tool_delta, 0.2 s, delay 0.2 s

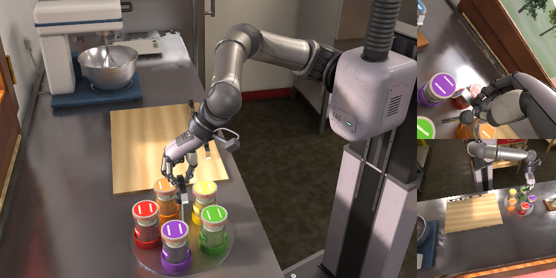R -61 600 762, 1 100 1, -98 1 -20, 9, tips 13 28 104, 20 50 105, 6 50 106, -8 36 47. Base. Camera 1658, 0 55 84, 100 0 0

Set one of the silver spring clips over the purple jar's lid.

R557528539499500500491t501512496i499494498m500493497r500500500 B500500500
